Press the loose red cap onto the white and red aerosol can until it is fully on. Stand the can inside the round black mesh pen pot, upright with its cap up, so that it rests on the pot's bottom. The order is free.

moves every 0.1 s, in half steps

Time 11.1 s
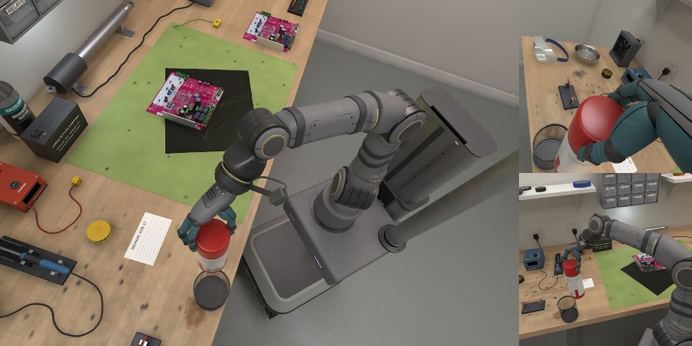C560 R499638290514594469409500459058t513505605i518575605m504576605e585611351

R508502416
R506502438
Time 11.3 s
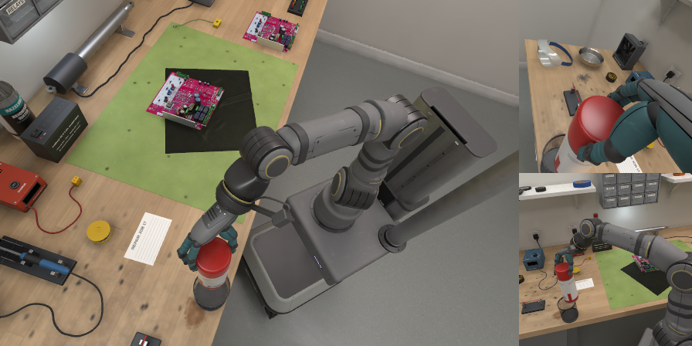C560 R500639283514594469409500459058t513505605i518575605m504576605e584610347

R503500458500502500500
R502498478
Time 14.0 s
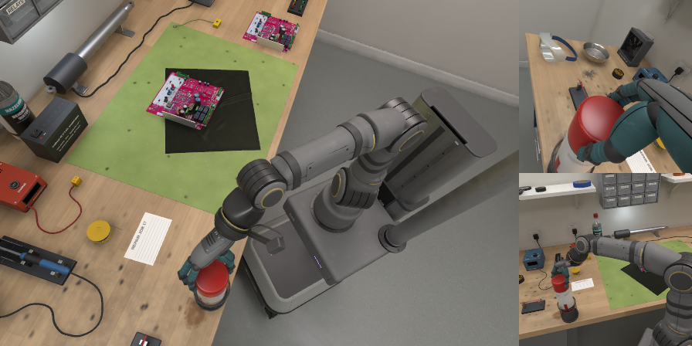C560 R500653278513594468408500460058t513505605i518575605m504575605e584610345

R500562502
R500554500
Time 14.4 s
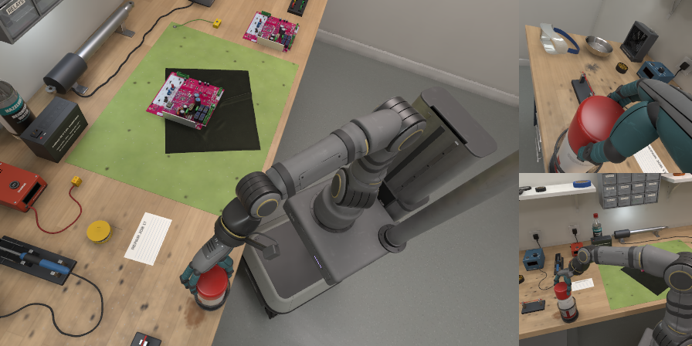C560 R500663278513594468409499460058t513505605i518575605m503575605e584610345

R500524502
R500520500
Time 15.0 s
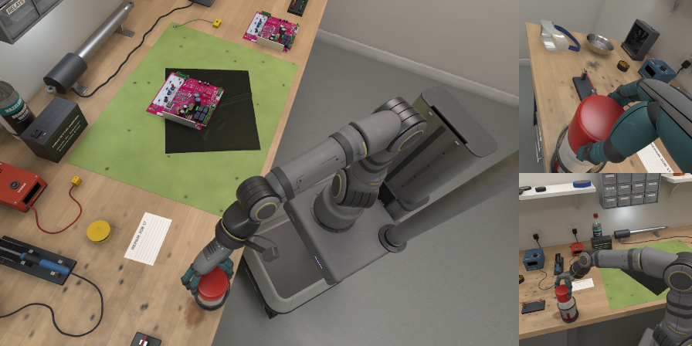C560 R500666278513594468409498460058t514505605i519575605m504575605e583610345

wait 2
Rt502530495i499480499m500489499
Rt500511500i500493500m500496500
R498504500t500499500i500501500m500501500
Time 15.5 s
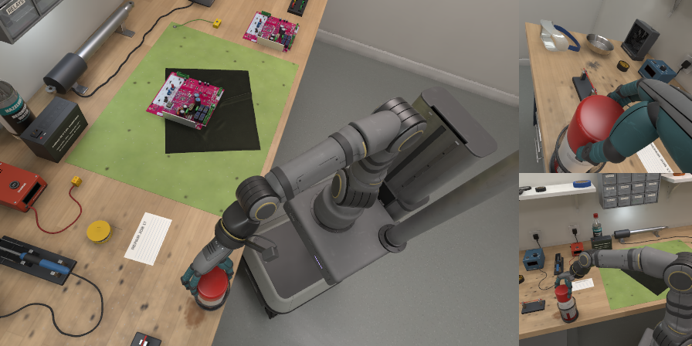C560 R500666278513594468409499460060t514503605i519576605m504575605e583610345

R498500500t500499500
R497488504t500499500i499502500m500502500
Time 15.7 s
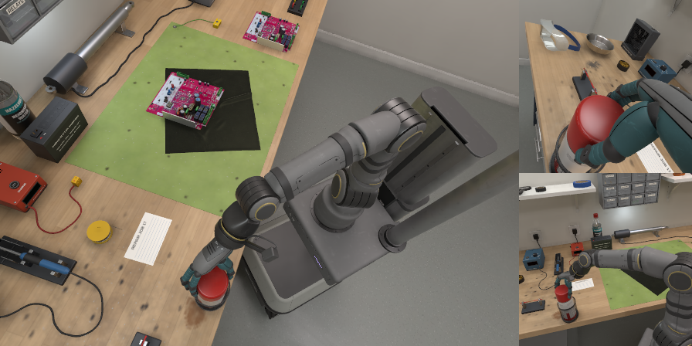C560 R500666278513594468409499460063t514501604i519577605m504576605e583610345

R497472508t500499500i500503500m500503500
R493448515t500496499i500506500m500506500
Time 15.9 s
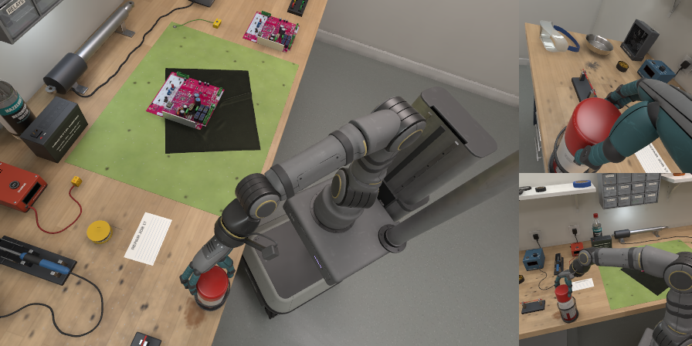C560 R500663279513594468408499460065t514500604i519579605m504578605e583610345

R491428521t499489499i500508500m500511500
R488416524t499487498i499508499m500510500e503500507
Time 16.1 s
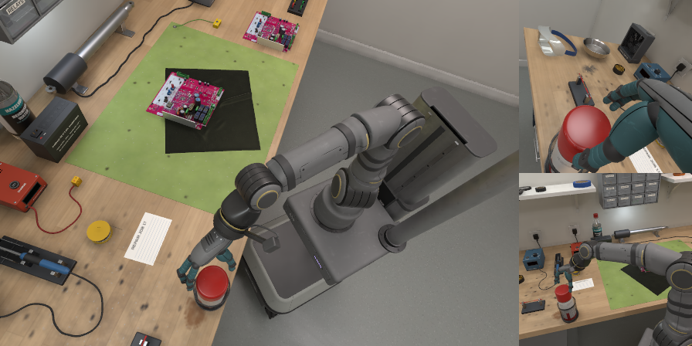C560 R499656281513594468408499460079t514494604i519585605m504585605e583610347

R488412526t499492499i499506499e504500501
R490420525e501500494
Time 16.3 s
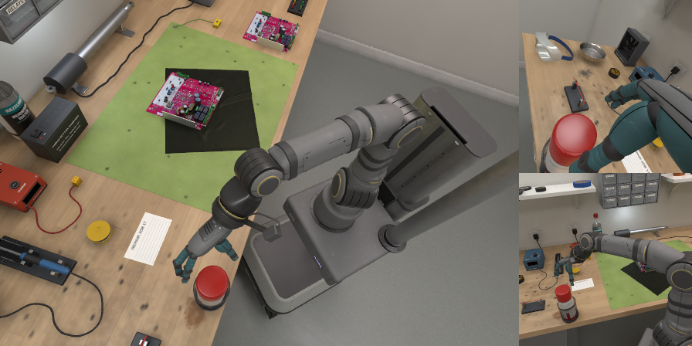C560 R498648283513594468408499460081t513488603i518589604m504589605e584610347

R490432523t499500500
R493448517
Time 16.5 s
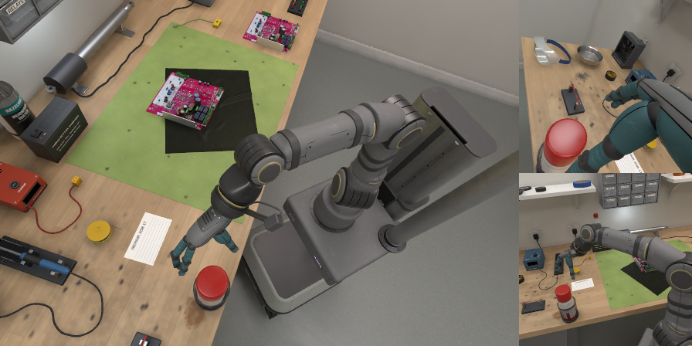C560 R497642285513594468408499460081t513489603i518589604m504589605e584611347

R494464511
R497480506
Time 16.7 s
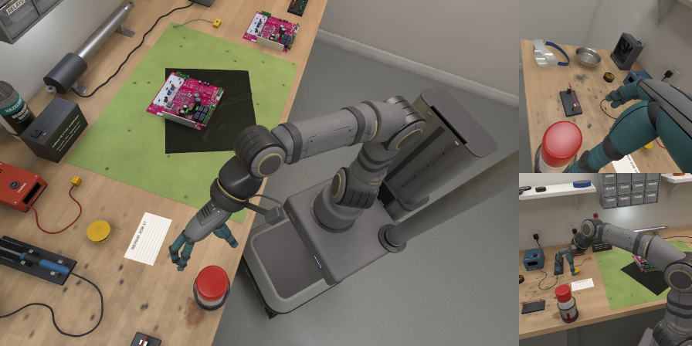C560 R497639286513594468408499460081t513489603i518589604m504589605e584611346

hold
R498498502
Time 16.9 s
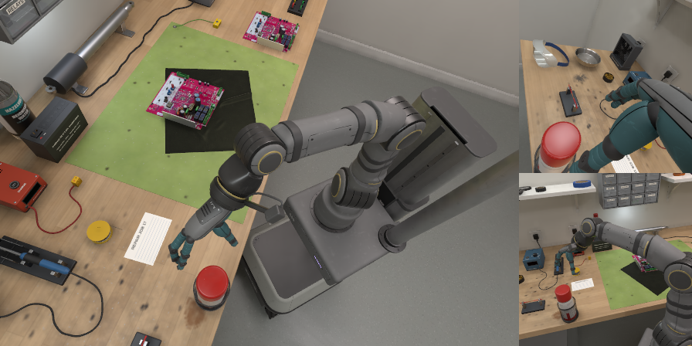C560 R497639286513594468408499460081t513489603i518589604m504589605e583610346

hold
hold
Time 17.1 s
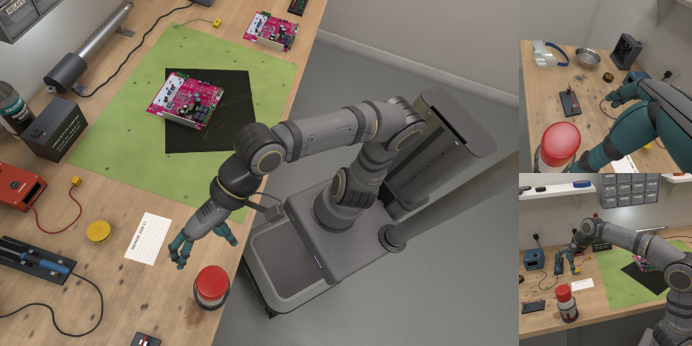C560 R497639286513594468408499460081t513489603i518589604m504589605e583610346

hold
hold
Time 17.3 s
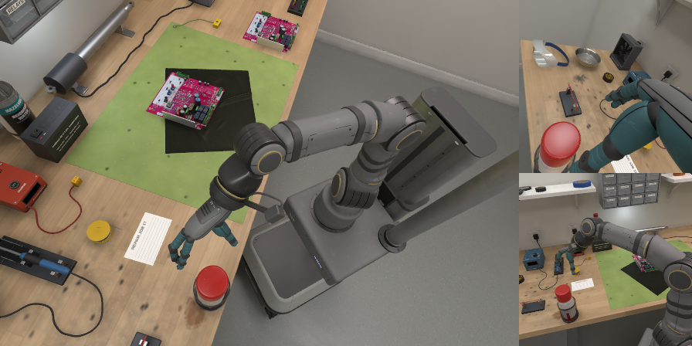C560 R497639286513594468408499460081t513489603i518589604m504589605e583610346

hold
hold
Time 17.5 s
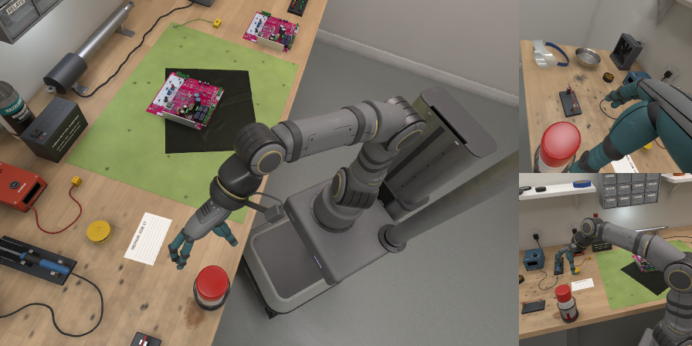C560 R497639286513594468408499460081t513489603i518589604m504589605e583610346

done
